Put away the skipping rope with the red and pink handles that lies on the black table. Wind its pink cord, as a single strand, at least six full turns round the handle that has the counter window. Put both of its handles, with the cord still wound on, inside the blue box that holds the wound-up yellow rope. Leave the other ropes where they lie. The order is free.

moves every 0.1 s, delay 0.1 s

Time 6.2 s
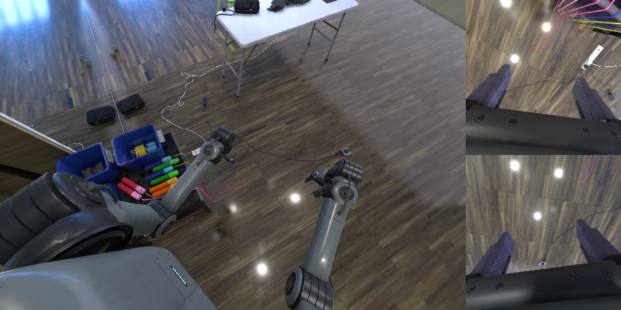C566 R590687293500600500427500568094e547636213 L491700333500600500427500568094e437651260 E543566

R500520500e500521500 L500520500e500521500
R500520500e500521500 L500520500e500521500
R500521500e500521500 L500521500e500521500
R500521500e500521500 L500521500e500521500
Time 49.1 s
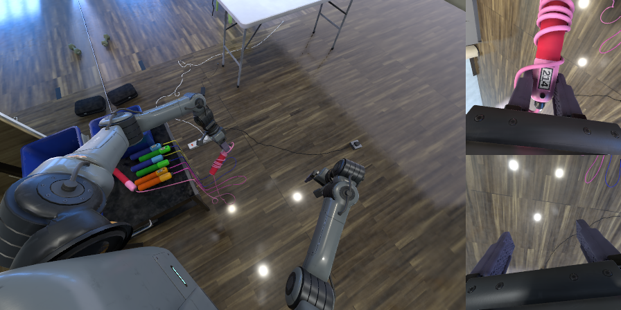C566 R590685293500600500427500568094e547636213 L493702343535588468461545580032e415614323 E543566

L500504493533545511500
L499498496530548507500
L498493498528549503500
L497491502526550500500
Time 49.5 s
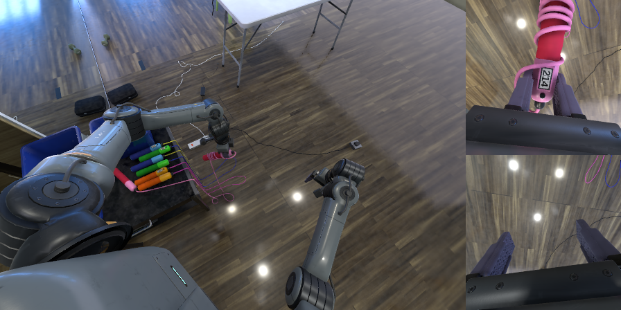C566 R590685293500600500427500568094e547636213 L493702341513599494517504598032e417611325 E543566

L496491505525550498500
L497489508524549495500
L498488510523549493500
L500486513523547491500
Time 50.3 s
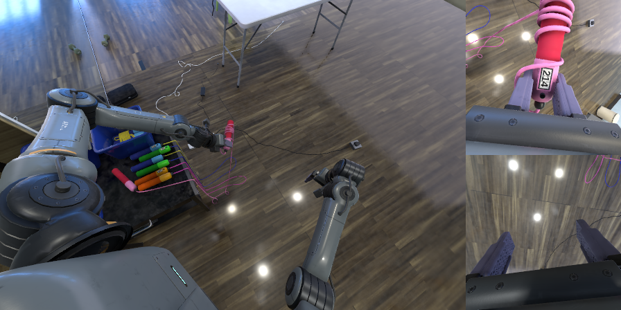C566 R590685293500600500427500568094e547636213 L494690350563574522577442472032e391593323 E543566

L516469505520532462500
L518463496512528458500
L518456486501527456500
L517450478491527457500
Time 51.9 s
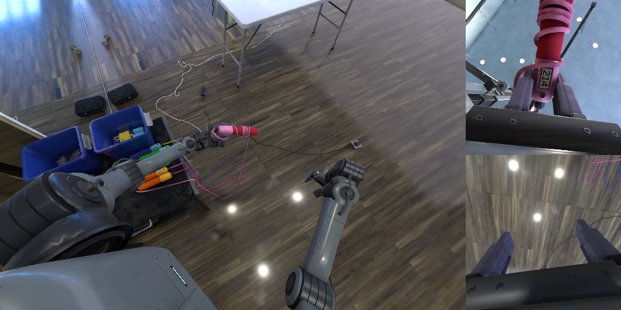C566 R590685293500600500427500568094e547636213 L492648346564423495505497600032e411640290 E543566

L497523522453530506500
L498529519454531510500
L500533515455532514500
L502536510458532519500
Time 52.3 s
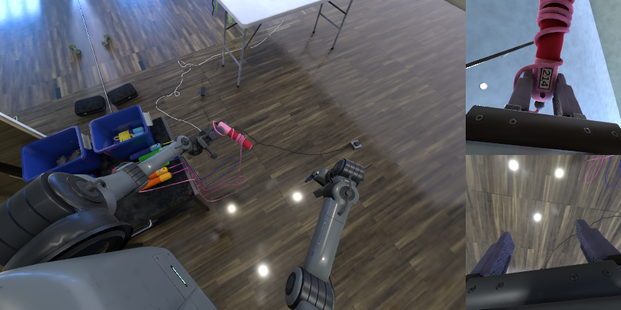C566 R590685293500600500427500568094e547636213 L491661354577437513541564565032e412640291 E543566

L504538503464532527500
L503534498472528529500
L500519498485516518500
hold
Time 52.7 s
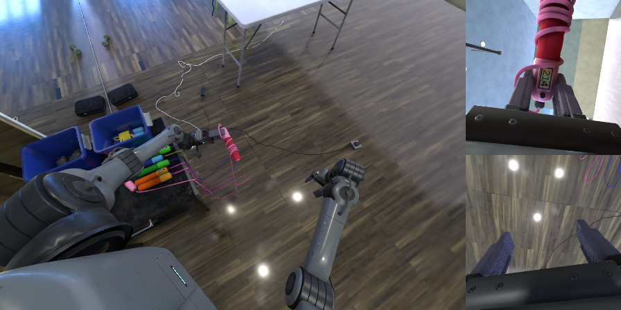C566 R590685293500600500427500568094e547636213 L492673355595470501529594519032e409634300 E543566

L501501498500501501500
hold
hold
hold
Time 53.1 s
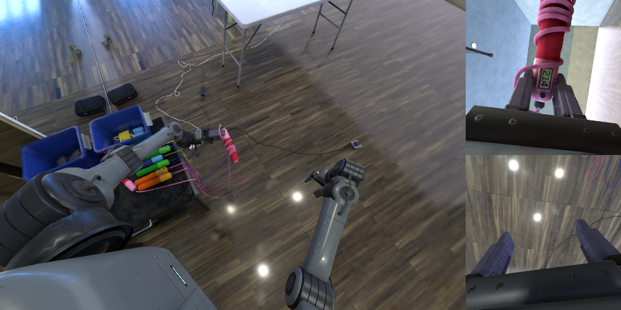C566 R590685293500600500427500568094e547636213 L492674354596472499527595517032e409633302 E543566

L501500500
hold
hold
L501502500499502503500
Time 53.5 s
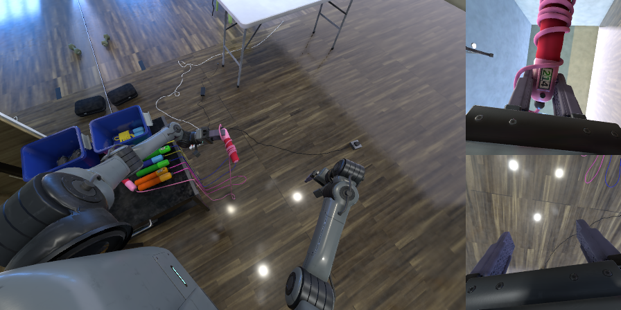C566 R590685293500600500427500568094e547636213 L492674354596472499528595518032e409633302 E543566

L504516496494512520500
L505530491492522538500
L502535489499526547500
L499537486510527549500
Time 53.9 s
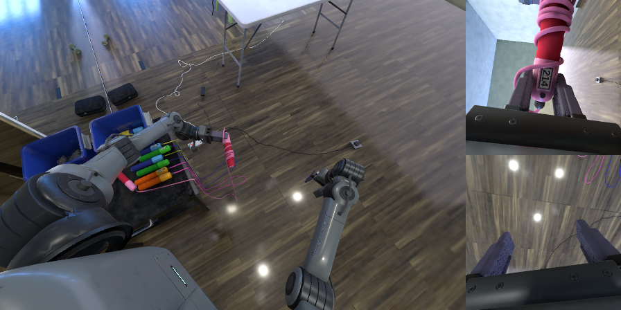C566 R590686293500600500427500568094e547636213 L494685351595517473485598510032e408624312 E543566

L498537484522529545500
L497534484529531538500
L498528487534534530500
L499521488536538523500
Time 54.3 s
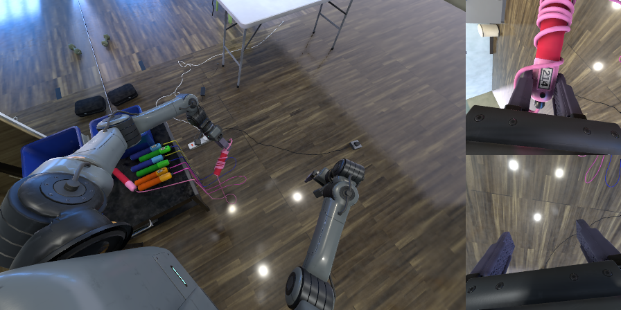C566 R590685293500600500427500568094e547636213 L493700344550577461452562562032e414614322 E543566

L500513489536542517500
L500506492534545512500
L499499495531547507500
L499494497528549504500
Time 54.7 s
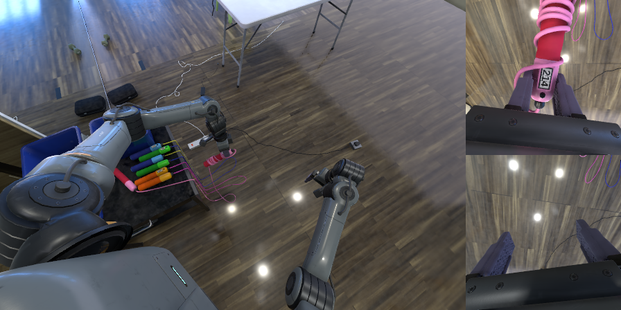C566 R590685293500600500427500568094e547636213 L493703341515598488502512599032e417611326 E543566

L497492501526550501500
L497491504525550498500
L496490507524550495500
L498488509523549493500
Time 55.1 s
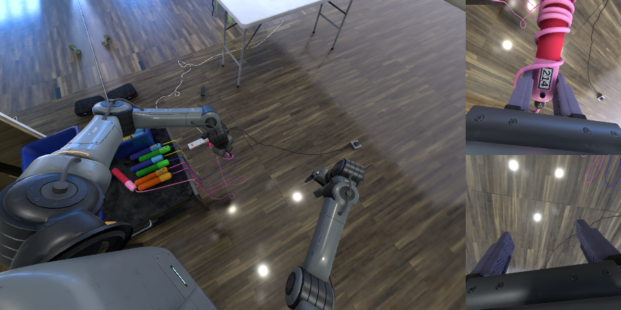C566 R590685293500600500427500568094e547636213 L492699342519597515570476567032e409605326 E543566

L500486512523547491500e463473498
L502485513523545488500e465472496
L505483515524543483500
L509481516525542478500
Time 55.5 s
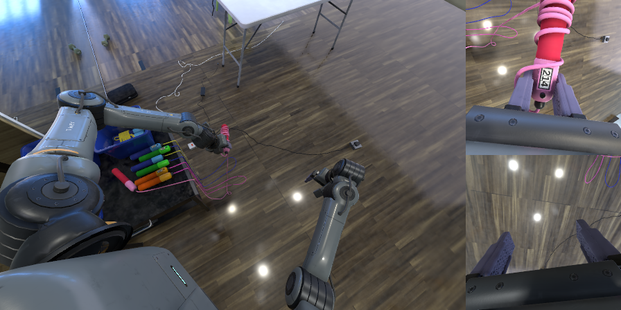C566 R590685293500600500427500568094e547636213 L493693348549584524587450497032e394594324 E543566

L513477513524539471500
L517472508522535463500
L518465499515530458500
L518457488504526456500
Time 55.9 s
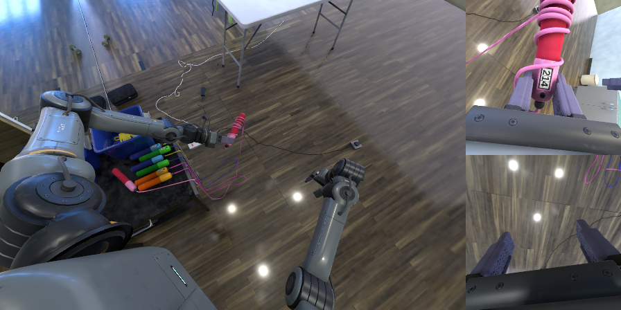C566 R590685293500600500427500568094e547636213 L499681350591541507537427442032e390596321 E543566

L517450480494526456500
L515445472483528458500
L511444468472531462500
L503451470463532470500
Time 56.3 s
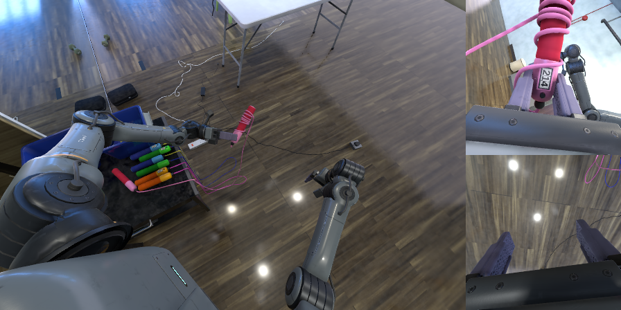C566 R590685293500600500427500568094e547636213 L506658340592477467465415462032e401615316 E543566

L493461477457531480500
L484472488453531489500
L478483500451531496500
L477493510452530503500
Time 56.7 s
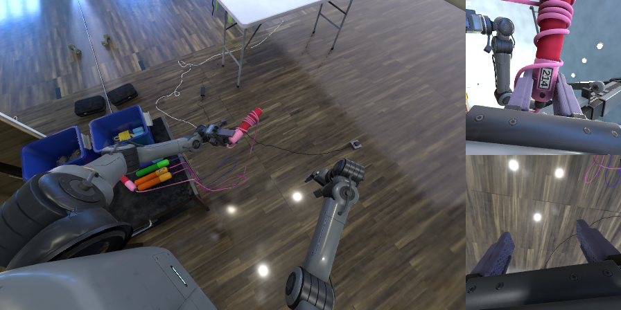C566 R590685293500600500427500568094e547636213 L501645334566435463450425542032e410634300 E543566

L479500517453530507500
L482505521452530509500
L486509523452530508500
L491511524452530506500
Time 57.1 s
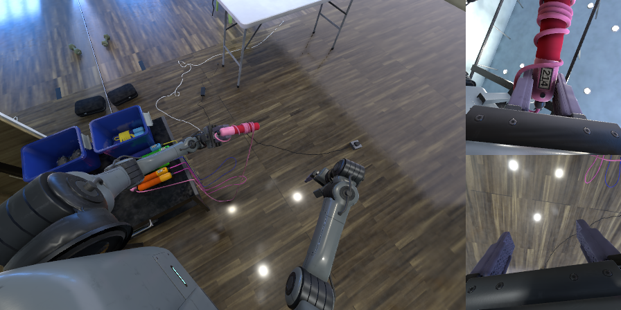C566 R590685293500600500427500568094e547636213 L493647343563424486490475596032e410639292 E543566

L495514524452530504500
L497521523453530505500
L498528520454531508500
L500533517455532512500
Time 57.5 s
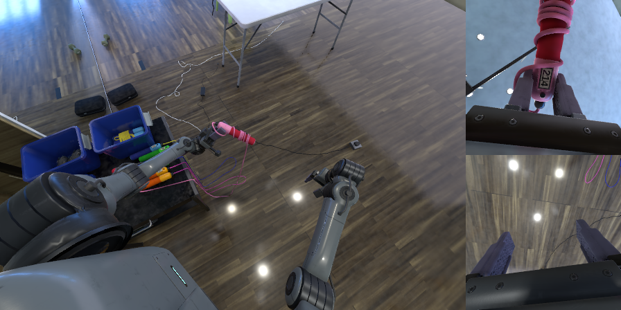C566 R590685293500600500427500568094e547636213 L491656352570429510533545583032e413641290 E543566

L502536511457532517500
L504537504462532525500
L504538497469532533500
L505538494477531541500
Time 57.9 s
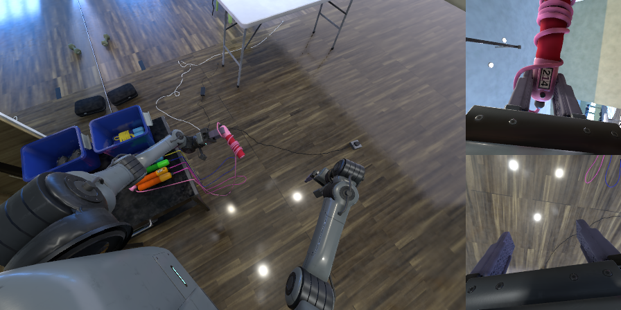C566 R590685292500600500427500568094e547636213 L492670355591459507537588530032e411638296 E543566

L505538491486529547500
L503537487498527550500
L500532487506524544500
L498518493506514525500
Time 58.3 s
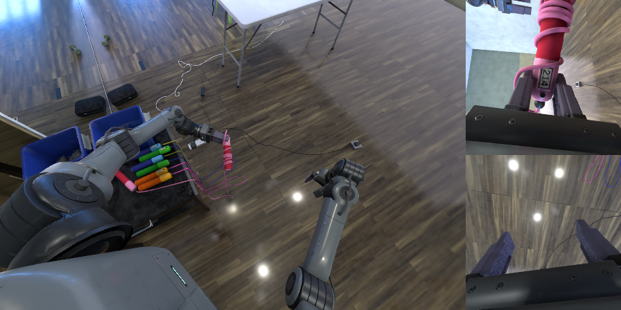C566 R590685293500600500427500568094e547636213 L493688349589532467471595514032e409621315 E543566

L499505498
hold
L500500500
hold
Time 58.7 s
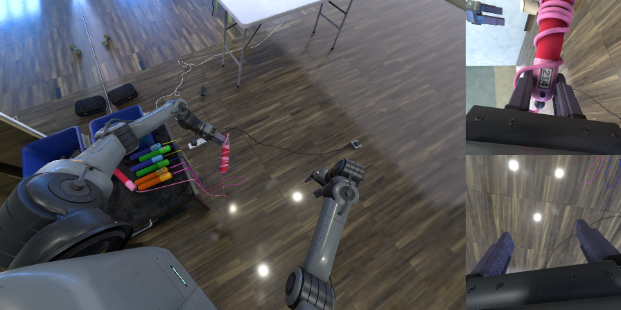C566 R590685293500600500427500568094e547636213 L493690349585539464465592517032e409620316 E543566

hold
hold
hold
hold
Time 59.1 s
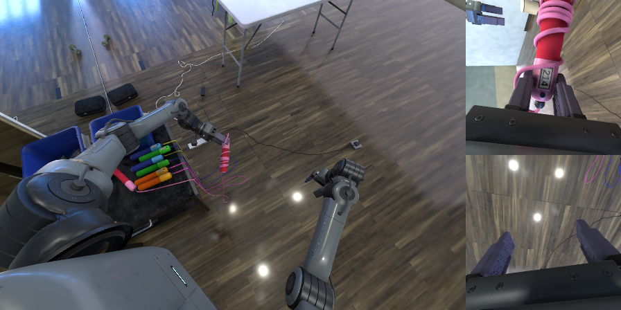C566 R590685293500600500427500568094e547636213 L493690349585539464465592517032e409620316 E543566

hold
hold
hold
hold
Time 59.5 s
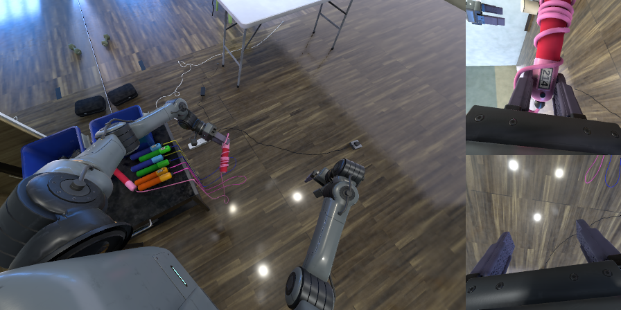C566 R590685293500600500427500568094e547636213 L493689349585539464465592517032e409620316 E543566

hold
hold
hold
hold
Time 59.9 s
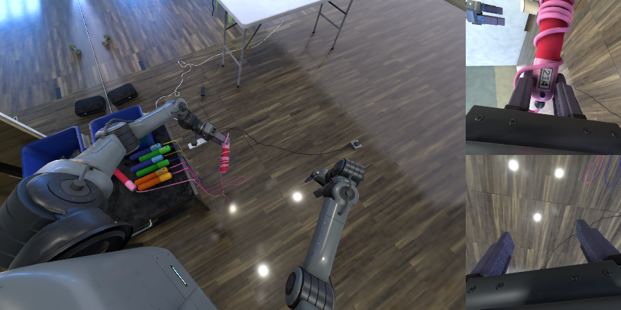C566 R590685293500600500427500568094e547636213 L493689349585539464465592517032e409620316 E543566

hold
hold
hold
hold
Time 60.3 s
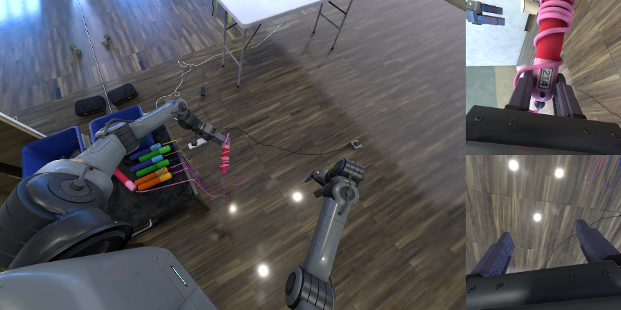C566 R590685293500600500427500568094e547636213 L493689349585539464465592517032e409620316 E543566

hold
hold
hold
hold
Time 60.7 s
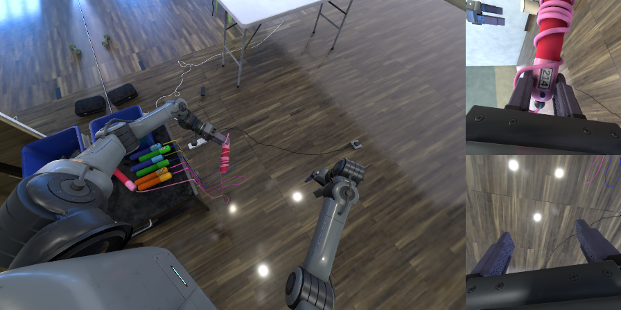C566 R590685293500600500427500568094e547636213 L493689349585539464465592518032e409620316 E543566

hold
hold
hold
L490496509508506507500
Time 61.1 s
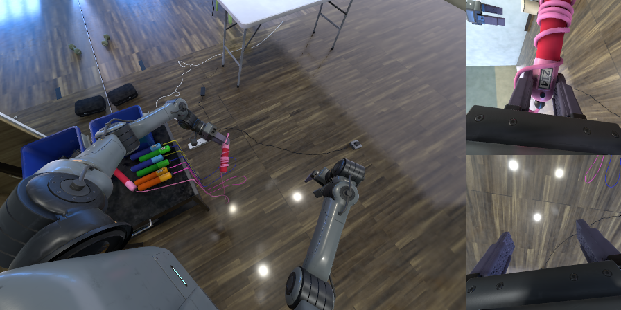C566 R590685293500600500427500568094e547636213 L493689349585539464465592517032e409620316 E543566

L481492519516511514500
L475488527520512517500
L474488526521512518500
L472488524521512518500
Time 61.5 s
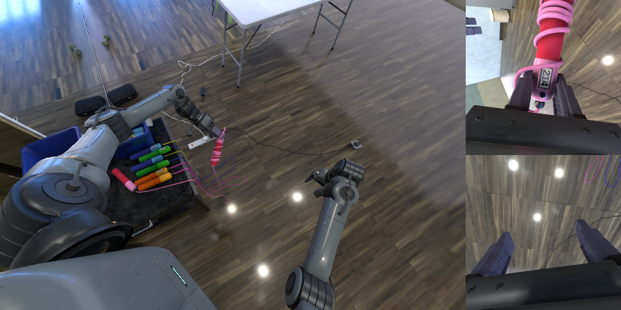C566 R590685293500600500427500568094e547636213 L483685359566567466451573549032e405609323 E543566

L471486525521511518500
L469484526521510517500
L468483525521509516500
L467483523520509516500
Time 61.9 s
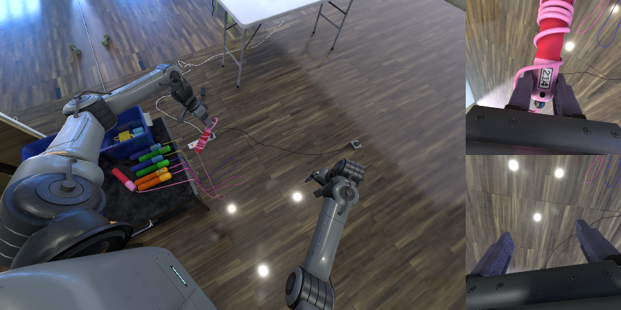C566 R590685293500600500427500568094e547636213 L470679370542589484447539575032e398598325 E543566

L466481522518508515500
L463481520516507513500
L460481518514507513500
L457481514511506512500
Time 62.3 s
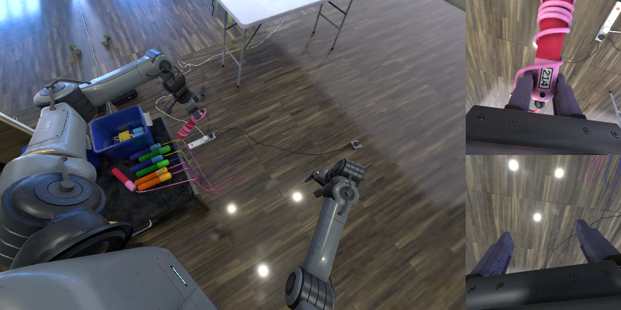C566 R590685293500600500427500568094e547636213 L454671379521598504451507587032e390588325 E543566

L454480510508505511500
L450481505505504510500
L447483501502503509500
L446489497498501507500
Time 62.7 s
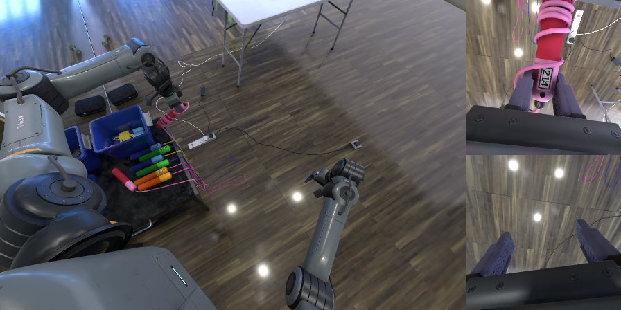C566 R590685293500600500427500568094e547636213 L432662382506599512457492590032e381575321 E543566

L447496493496500505500
L447502490495500504500
L446504488494499503500
L445504487495499502500
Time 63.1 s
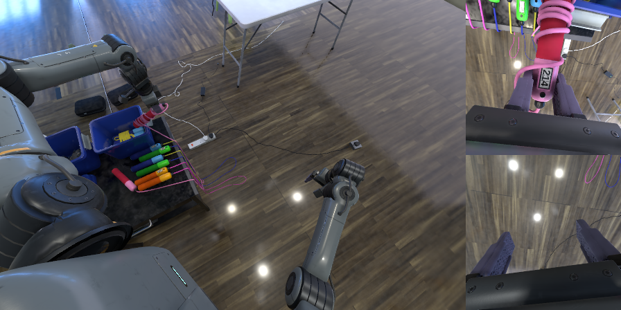C566 R590685293500600500427500568094e547636213 L409662378501600504457496590032e375563316 E543566

L444504488496499501500e490478488
L443504489497499501500e492482489
L444505490498500501500
L446512493499500501500
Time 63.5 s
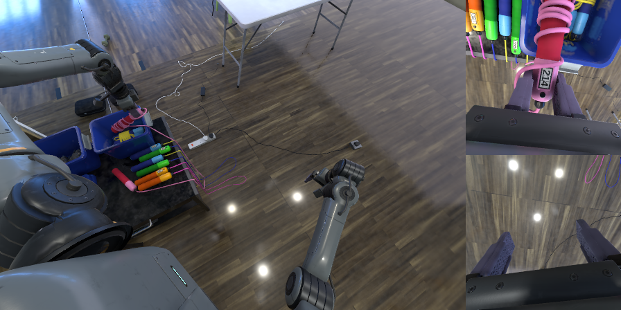C566 R590685293500600500427500568094e547636213 L384665373499600500457500590032e372554311 E543566

L453517496500499500500
L472513498
L491504499501500500500
hold
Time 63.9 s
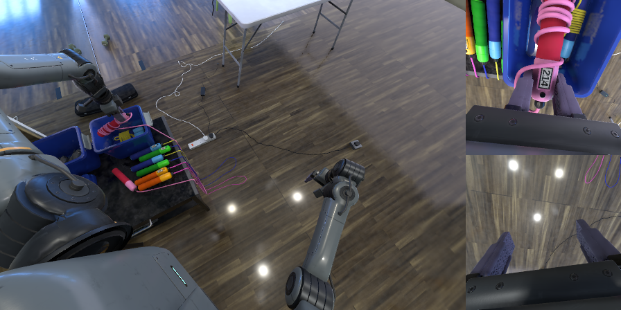C566 R590685293500600500427500568094e547636213 L371670372500600500456500590032e371554311 E543566

hold
hold
hold
hold
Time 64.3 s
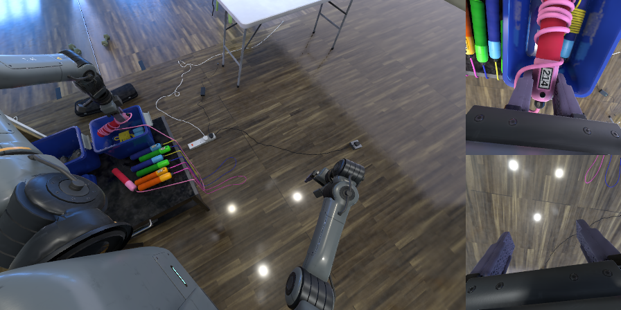C566 R590685293500600500427500568094e547636213 L371670372500600500456500590032e371554311 E543566

hold
hold
hold
hold
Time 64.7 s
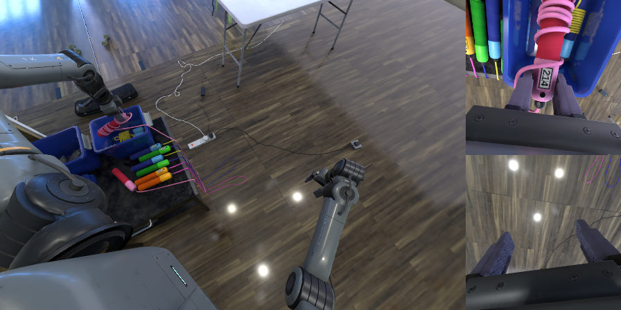C566 R590685293500600500427500568094e547636213 L371670372500600500456500590032e371554311 E543566

hold
hold
hold
hold
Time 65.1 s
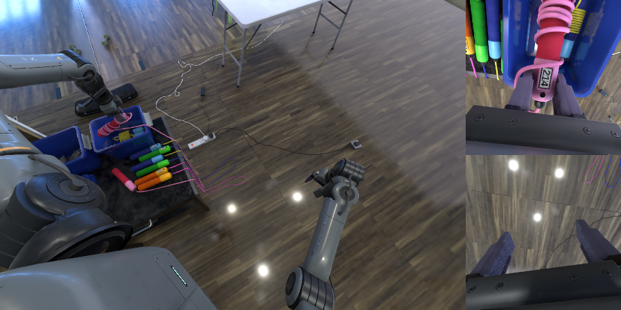C566 R590685293500600500427500568094e547636213 L371670372500600500456500590032e371554311 E543566

hold
hold
hold
hold
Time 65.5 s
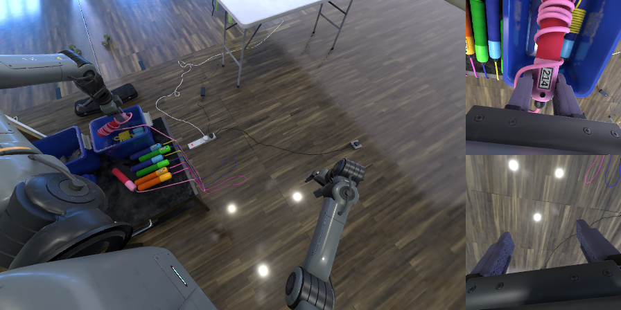C566 R590685293500600500427500568094e547636213 L371670372500600500456500590032e371554311 E543566

hold
hold
hold
hold
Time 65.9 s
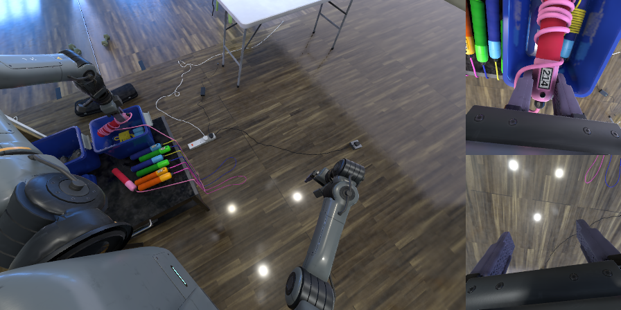C566 R590685293500600500427500568094e547636213 L371670372500600500456500590032e371554311 E543566

hold
hold
hold
hold
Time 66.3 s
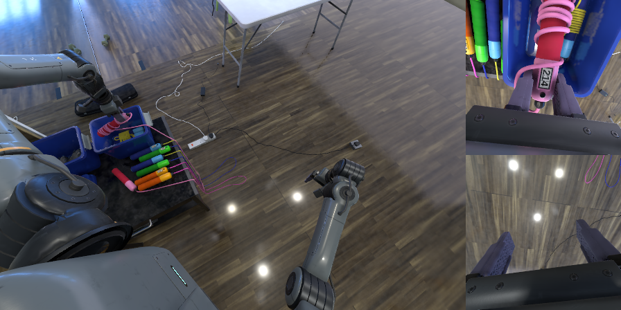C566 R590685293500600500427500568094e547636213 L371670372500600500456500590032e371554311 E543566

hold
hold
hold
hold
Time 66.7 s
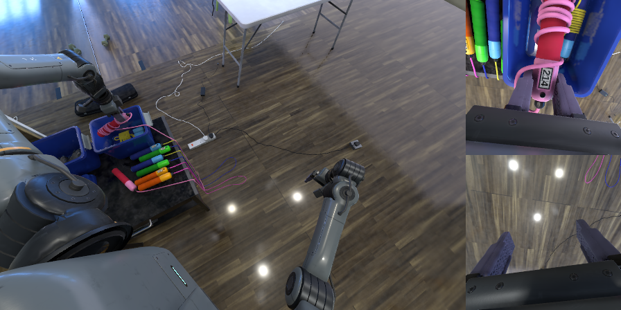C566 R590685293500600500427500568094e547636213 L371670372500600500456500590032e371554311 E543566

hold
hold
hold
hold
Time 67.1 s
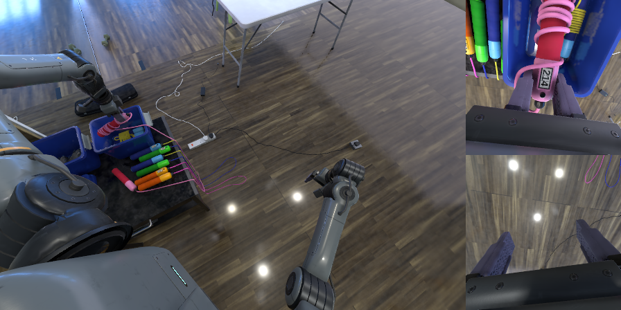C566 R590685293500600500427500568094e547636213 L371670372500600500456500590032e371554311 E543566

hold
hold
hold
hold
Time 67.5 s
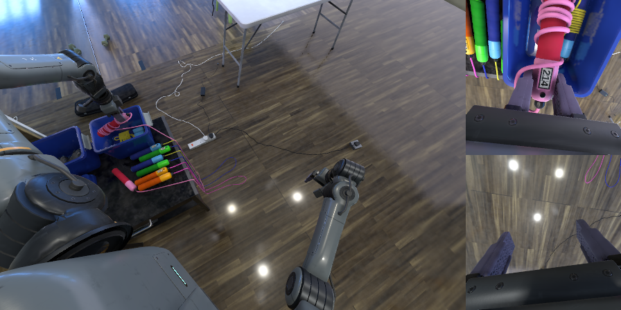C566 R590685293500600500427500568094e547636213 L371670372500600500456500590032e371554311 E543566

hold
hold
L497521504500501500500
L494541508500502500500
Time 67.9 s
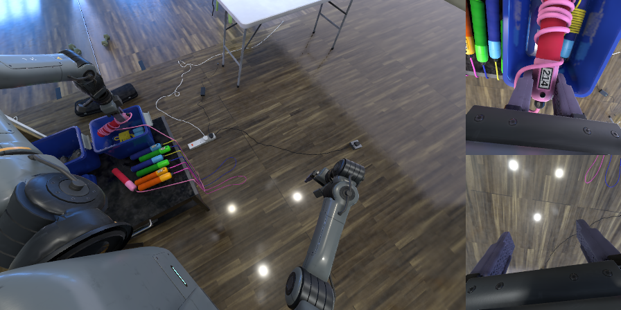C566 R590685293500600500427500568094e547636213 L370673373500600500457500590032e372557312 E543566

L496548505500502500500
L498545501500502501500
L501542495
L504539491
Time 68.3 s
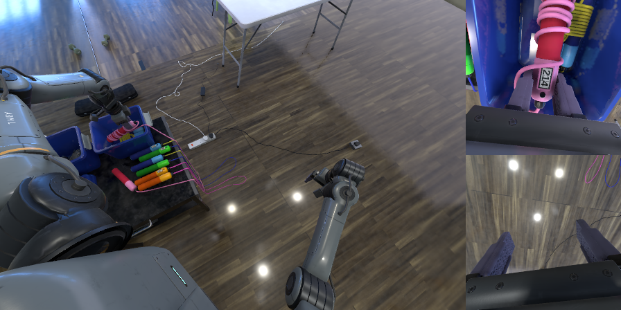C566 R590685293500600500427500568094e547636213 L370693373500600500459500591032e376573316 E543566

L503537492
L501536495
L501532498
L501527500
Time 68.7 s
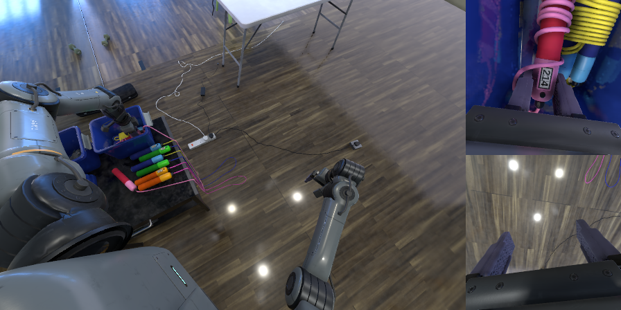C566 R590685293500600500427500568094e547636213 L371708370500600500459500591032e379585317 E543566

L500524500
L500522500501500500511
L500515499
hold
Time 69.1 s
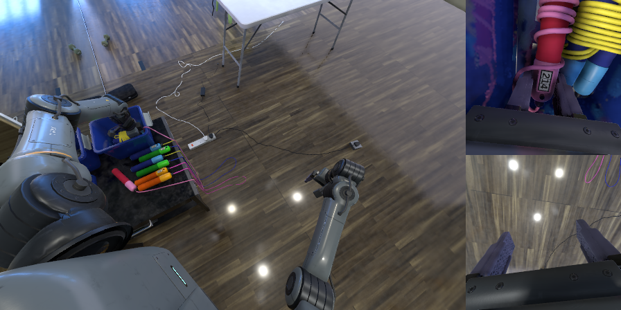C566 R590685293500600500427500568094e547636213 L371716371499600500459499591032e383593318 E543566

hold
hold
hold
hold
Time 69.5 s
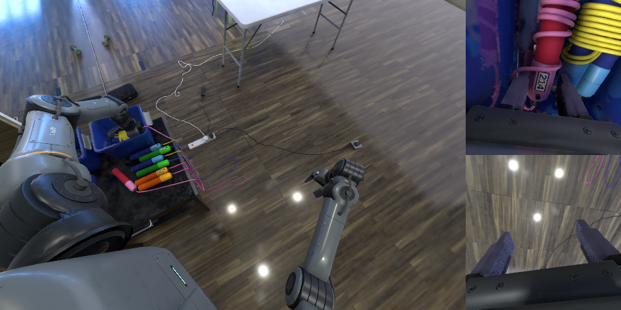C566 R590686293500600500427500568094e547636213 L370716371499600501459499591043e383593317 E543566

hold
hold
hold
L501494499
L501483499
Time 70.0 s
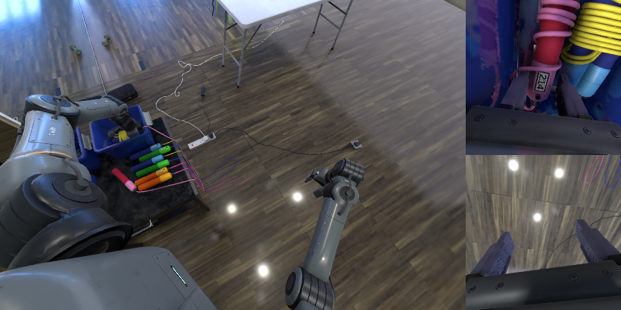C566 R590685293500600500427500568094e547636213 L370716371499600501459499591043e382592317 E543566

L500474500499500499500
L499470500
L500465500
L500460500
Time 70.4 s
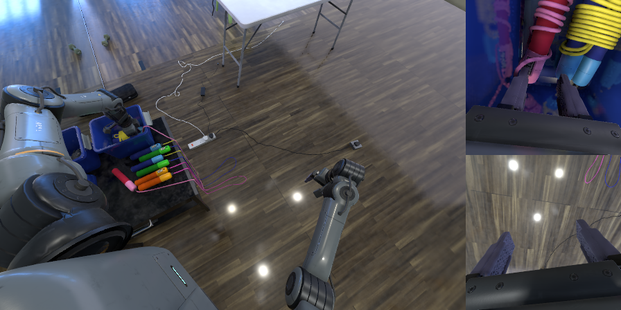C566 R590685293500600500427500568094e547636213 L370705371500600500459500591043e377579317 E543566

L499455501
L499454499500501500500
L501461489499507501500
L502470476499513502500
